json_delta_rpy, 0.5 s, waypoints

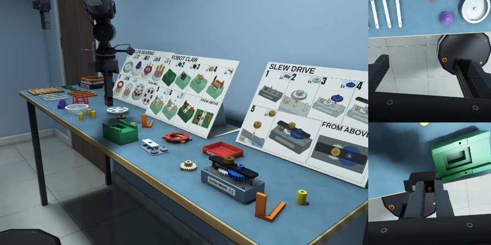R 450 -201 156, 0 0 -100, -1 -100 0, 13. L 348 376 383, 0 0 -100, 0 -100 0, 110. Base. Camera 115 -1288 375, 49 82 -29, 86 -51 0

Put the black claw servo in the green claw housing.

{"right": {"position": {"x": 7.2, "y": -72.6, "z": -37.6}, "rotation": {"roll": -0.1, "pitch": 0.3, "yaw": 12.5}, "grip": 0.00}, "left": {"position": {"x": 0.7, "y": -1.6, "z": 0.0}, "rotation": {"roll": 0.1, "pitch": -0.1, "yaw": 0.0}}}
